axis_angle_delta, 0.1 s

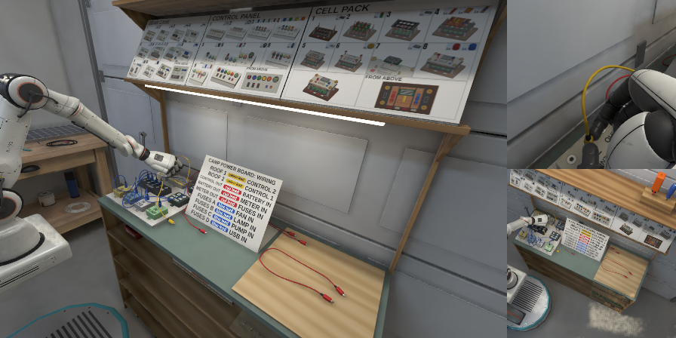R 754 28 104, 57 25 -79, 43 -90 3, 0, tips 25 52 154, 26 80 157, 10 64 89, -14 61 79, -31 60 72. Base. Camera 2 -977 662, 77 49 -40, 56 -83 6

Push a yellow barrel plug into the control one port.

position: 0.1 0.0 -2.4; rotation: -0.06 1.00 -0.04 1.7; thumb: 0.2 1.4 -0.6; index: 0.3 -1.6 -0.9; middle: 0.0 0.0 0.1; ring: 0.0 0.0 0.0; little: 0.1 0.0 0.0
base: 0.0 0.0 0.0
